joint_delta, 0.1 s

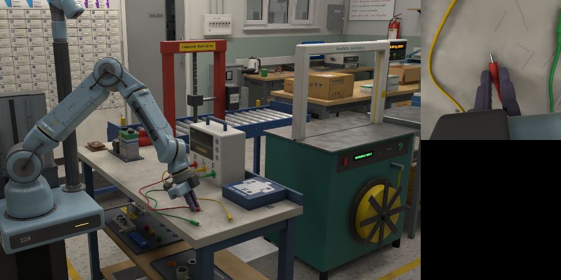R joints -75 42 -33 108 44 16 -22, 441 424 15, 39 21 -90, 46 -89 0, 11. Torso joints 507. Base. Camera 1550 -262 587, -80 54 -26, 56 83 0

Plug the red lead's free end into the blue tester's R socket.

R502501504498502501499489 B500500500
